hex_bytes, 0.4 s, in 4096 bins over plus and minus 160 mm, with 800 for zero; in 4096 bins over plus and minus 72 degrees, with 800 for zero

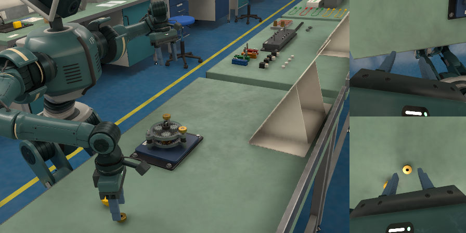R -184 624 705, 1 100 -1, -2 -1 -100, 51. L -57 483 1426, 12 98 -17, -79 0 -61, 61. Base. Camera 669, -3 46 89, 100 6 0

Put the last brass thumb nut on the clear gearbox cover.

8117FA8D2800800800962800800800800800800715800800800
